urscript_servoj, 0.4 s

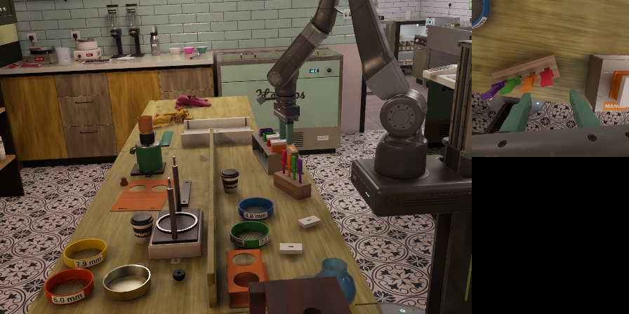R joints 29 32 108 0 41 -41, 364 -241 173, 0 0 -100, 23 -97 0, 52. Torso joints 530. Base. Camera 589 1260 657, -3 -94 -34, -100 5 -4
servoj([0.4983, 0.5552, 1.8773, -0.0051, 0.7070, -0.7240])
rq_move(134)
set_torso([0.530])
set_base([0.000, 0.000, 0.0000])

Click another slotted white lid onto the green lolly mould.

servoj([0.2339, 0.4683, 2.0484, 0.0053, 0.6202, -0.5251])
